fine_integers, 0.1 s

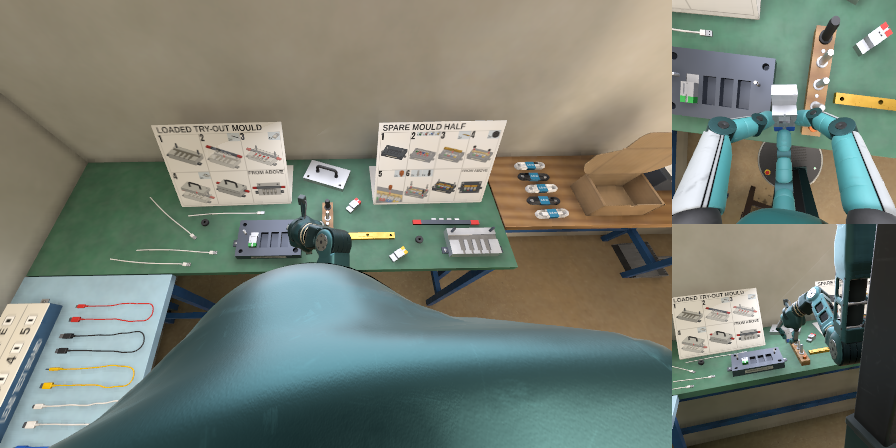R 444 -10 132, 39 -2 -92, -54 -81 -21, 20, tips 0 -20 151, 18 11 152, -12 7 151. Base. Camera 91 -15 860, 45 -11 -89, -24 -97 0
44376,-1041,13184,-28364,9198,-5805,2042,0,-2013,15129,1832,1058,15216,-1233,712,15102,0,0,0

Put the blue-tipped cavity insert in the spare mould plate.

45497,1478,13312,-28601,9707,-3184,590,100,484,13731,-1367,-1142,12816,1265,-487,13400,0,0,0
